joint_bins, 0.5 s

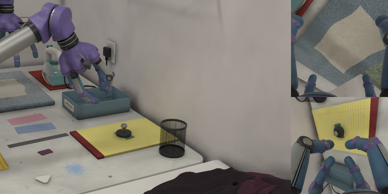R joints 23 10 94 39 -105 -94, 712 -339 166, 49 -7 -87, -51 78 -35, 42, tips 0 -31 179, 31 0 179, 0 31 179, -30 0 178. L joints 27 0 92 106 164 -164, 604 258 151, 0 0 -100, 0 -100 0, 195, tips 0 110 179, 110 0 179, 0 -110 179, -110 0 179. Camera 111 -1534 621, 51 79 -33, 85 -53 5

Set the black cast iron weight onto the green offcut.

126 129 133 131 123 131 55 128 128 128 128 128 128 128 128 128 128 128 128 128 128 128 128 128 128 255 128 128 128 128 128 128 128 128 128 128 128 128
